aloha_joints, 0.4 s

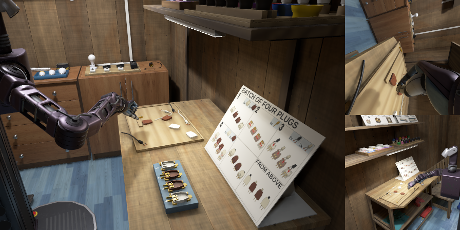R joints 53 52 -69 116 44 -40 -21, 518 -86 75, 63 -3 -78, 18 98 10, 0, tips 12 34 104, 14 44 106, 5 37 59, -8 35 53, -18 33 47. Torso joints 621. Base. Camera 281 -1151 587, 33 84 -42, 93 -37 -2
[0.932, 0.907, -1.196, 2.033, 0.776, -0.690, -0.367, 0.00, 0.012, 0.034, 0.104, 0.014, 0.044, 0.106, 0.005, 0.037, 0.059, -0.008, 0.035, 0.053, -0.018, 0.033, 0.047, 0.621, 0.000, 0.000, 0.000]

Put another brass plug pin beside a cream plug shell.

[1.019, 1.225, -1.293, 1.888, 1.542, -0.470, -1.030, 0.00, 0.012, 0.038, 0.103, 0.015, 0.039, 0.104, 0.006, 0.037, 0.059, -0.008, 0.035, 0.052, -0.017, 0.033, 0.047, 0.621, 0.000, 0.000, 0.000]
